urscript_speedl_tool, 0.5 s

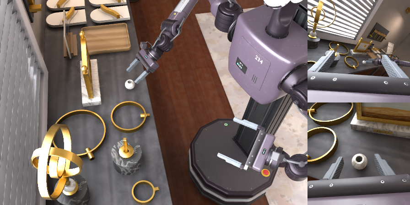R -82 1149 1005, -68 62 -39, -50 0 87, 72. L 242 865 503, -86 8 51, 43 -42 80, 110. Camera 1223, 1 81 59, 100 -1 0

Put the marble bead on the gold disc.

speedl(in_tool([-0.022, 0.000, 0.038, -0.02, 0.00, 0.02]), a=5) # right
rq_move(89) # right
speedl(in_tool([0.000, 0.000, 0.000, 0.00, 0.00, 0.00]), a=5) # left
rq_move(0) # left
